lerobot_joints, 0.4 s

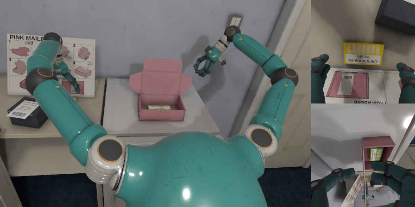R joints 142 80 -87 77 -45 87 40, 571 -216 205, 6 53 -84, -99 12 0, 28, tips 0 -23 129, 12 22 131, -12 22 131. L joints 136 70 -103 47 -68 94 87, 643 427 79, 1 0 -100, 10 99 0, 126, tips 0 79 143, 12 -78 144, -12 -77 145. Torso joints 321. Base. Camera -294 237 627, 80 -25 -55, -22 -97 11
{"right_j1.pos": 142.0, "right_j2.pos": 80.3, "right_j3.pos": -87.0, "right_j4.pos": 77.3, "right_j5.pos": -45.2, "right_j6.pos": 87.1, "right_j7.pos": 39.6, "right_grip.pos": 23, "right_thumb_x.pos": 0.0, "right_thumb_y.pos": -23.4, "right_thumb_z.pos": 129.3, "right_index_x.pos": 11.5, "right_index_y.pos": 22.2, "right_index_z.pos": 130.5, "right_middle_x.pos": -11.5, "right_middle_y.pos": 22.2, "right_middle_z.pos": 130.6, "left_j1.pos": 135.5, "left_j2.pos": 70.3, "left_j3.pos": -103.4, "left_j4.pos": 47.0, "left_j5.pos": -67.6, "left_j6.pos": 94.2, "left_j7.pos": 87.5, "left_grip.pos": 100, "left_thumb_x.pos": 0.0, "left_thumb_y.pos": 79.2, "left_thumb_z.pos": 142.9, "left_index_x.pos": 11.5, "left_index_y.pos": -77.8, "left_index_z.pos": 144.5, "left_middle_x.pos": -11.5, "left_middle_y.pos": -77.3, "left_middle_z.pos": 144.6, "t1.pos": 321.3, "forward.pos": 0.0, "left.pos": 0.0, "turn_left.pos": 0.0}

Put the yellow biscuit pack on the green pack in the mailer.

{"right_j1.pos": 142.1, "right_j2.pos": 80.3, "right_j3.pos": -87.0, "right_j4.pos": 77.3, "right_j5.pos": -45.2, "right_j6.pos": 87.1, "right_j7.pos": 39.7, "right_grip.pos": 23, "right_thumb_x.pos": 0.0, "right_thumb_y.pos": -23.3, "right_thumb_z.pos": 129.3, "right_index_x.pos": 11.5, "right_index_y.pos": 22.7, "right_index_z.pos": 130.5, "right_middle_x.pos": -11.5, "right_middle_y.pos": 22.3, "right_middle_z.pos": 130.5, "left_j1.pos": 130.3, "left_j2.pos": 72.1, "left_j3.pos": -104.2, "left_j4.pos": 53.2, "left_j5.pos": -67.0, "left_j6.pos": 86.6, "left_j7.pos": 89.4, "left_grip.pos": 100, "left_thumb_x.pos": 0.0, "left_thumb_y.pos": 83.8, "left_thumb_z.pos": 140.2, "left_index_x.pos": 11.5, "left_index_y.pos": -82.2, "left_index_z.pos": 141.7, "left_middle_x.pos": -11.5, "left_middle_y.pos": -82.3, "left_middle_z.pos": 141.7, "t1.pos": 321.2, "forward.pos": 0.0, "left.pos": 0.0, "turn_left.pos": 0.0}
